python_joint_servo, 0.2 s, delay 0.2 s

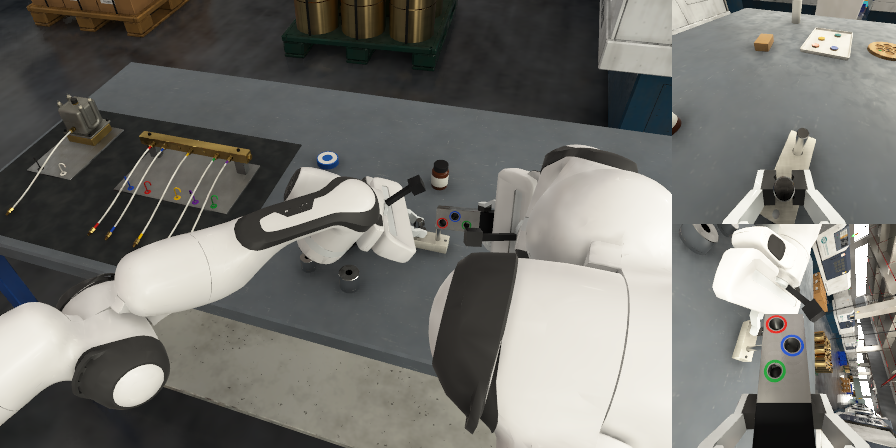R joints -15 10 6 126 96 50 -21, 677 -358 152, 62 67 -40, 52 3 86, 38. L joints 37 78 5 32 60 33 99, 751 -242 47, 22 -84 -50, -97 -26 0, 13. Camera -16 -275 824, 68 18 -71, 20 -98 -6
right.servo_j([-0.264, 0.178, 0.105, 2.203, 1.675, 0.866, -0.362])
right.gripper.move(0.038)
left.servo_j([0.643, 1.367, 0.095, 0.564, 1.050, 0.577, 1.723])
left.gripper.move(0.013)

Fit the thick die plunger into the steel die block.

right.servo_j([-0.266, 0.175, 0.104, 2.205, 1.677, 0.873, -0.360])
right.gripper.move(0.028)
left.servo_j([0.639, 1.331, 0.099, 0.609, 1.059, 0.570, 1.709])
left.gripper.move(0.000)
